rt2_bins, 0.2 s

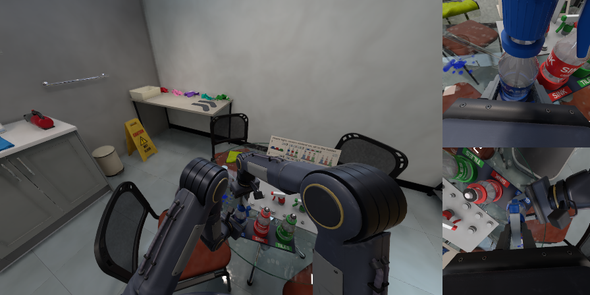R 462 -30 200, 0 0 -100, -54 84 0, 20. L 460 -28 61, 69 -48 -55, -57 -82 0, 57. Base. Camera 60 11 758, 81 11 -57, 13 -99 0

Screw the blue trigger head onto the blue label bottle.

0 128 128 128 128 128 128 163 128 128 128 128 128 128 136 128 128 128
